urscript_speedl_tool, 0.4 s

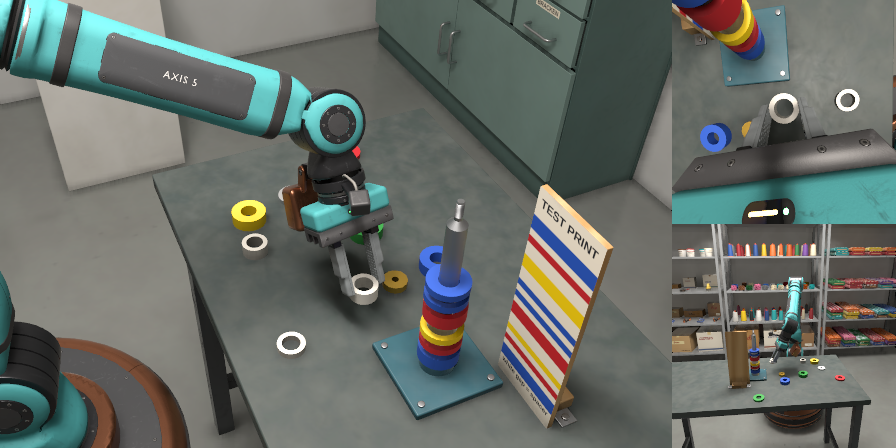R 41 729 712, 23 90 -38, -85 0 -52, 38. Camera 812, 0 66 75, 100 -1 0

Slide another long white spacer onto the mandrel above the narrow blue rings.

speedl(in_tool([0.146, -0.018, -0.167, 0.00, 0.00, 0.00]), a=5)
rq_move(187)
